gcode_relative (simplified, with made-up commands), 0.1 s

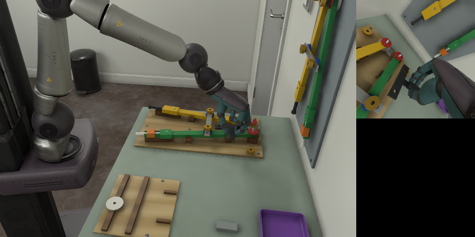R 567 -90 88, -2 -19 -98, 99 -15 0, 13, tips 15 30 125, 24 58 126, 6 59 125, -10 43 56, -22 41 51. Base. Camera 335 -785 593, 9 83 -54, 99 -12 -1

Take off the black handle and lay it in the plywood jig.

G91 G1 X-0.9 Y-0.7 Z-15.4 A-0.1 B0.0 C-0.7 S0.0
